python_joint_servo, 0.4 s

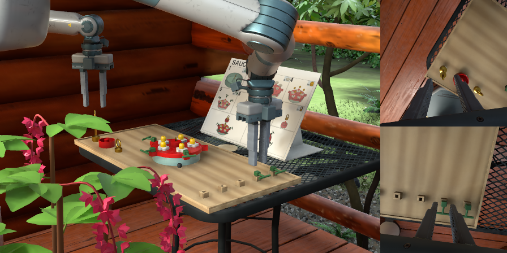R joints 44 66 -71 95 -110 69 -38, 503 -495 803, -1 0 -100, 92 -38 -1, 28. L joints 65 31 -86 100 -112 85 87, 571 131 876, 0 0 -100, 31 -95 0, 49. Torso joints 820. Camera -816 -1031 1292, 84 48 -27, 50 -87 0
right.servo_j([0.775, 1.157, -1.245, 1.661, -1.927, 1.200, -0.657])
right.gripper.move(0.028)
left.servo_j([1.139, 0.547, -1.496, 1.749, -1.962, 1.482, 1.521])
left.gripper.move(0.049)
torso.move(0.820)

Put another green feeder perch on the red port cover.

right.servo_j([0.761, 1.150, -1.247, 1.644, -1.935, 1.172, -0.663])
